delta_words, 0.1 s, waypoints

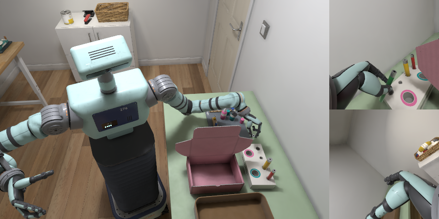R -319 535 231, 99 -10 10, 10 2 -99, 81, tips 13 -10 103, 18 89 104, 3 90 105. L 434 871 655, 1 85 -52, -94 19 30, 1, tips 13 -30 105, 14 -50 106, 5 -37 57. Base. Camera 1804, -1 72 70, 100 2 0

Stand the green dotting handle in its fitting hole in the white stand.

R left 1 tipaway 0 L right 8 up 5 near 9 tipnear 4 ccw 3 tipleft 2 close 1t501493498i501506498m500500500 B500500500
